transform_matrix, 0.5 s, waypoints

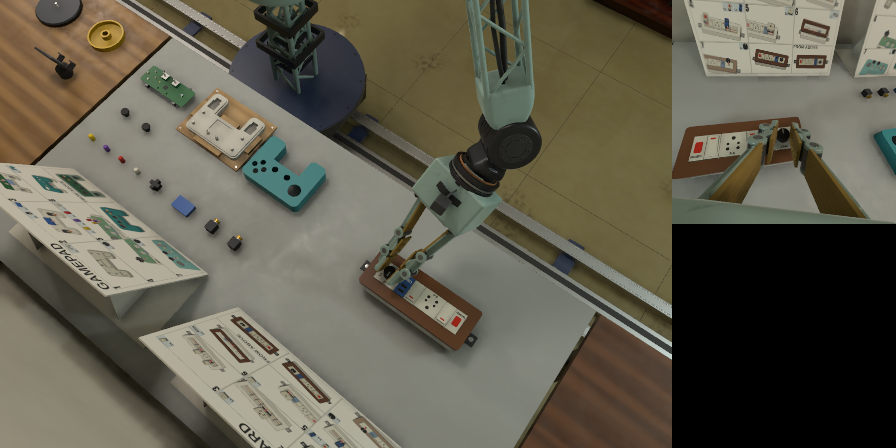R 775 -576 84, -17 -63 -75, -96 26 0, 23. Base. Camera 925 -902 1124, -26 30 -92, 80 60 -3
matrix: -0.199 -0.965 -0.171 0.775 -0.727 0.263 -0.634 -0.576 0.657 -0.002 -0.754 0.084; gripper: 0.023
base: 0.000 0.000 0.000

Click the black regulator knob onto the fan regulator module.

matrix: -0.199 -0.965 -0.171 0.775 -0.726 0.262 -0.635 -0.576 0.658 -0.003 -0.753 0.078; gripper: 0.014
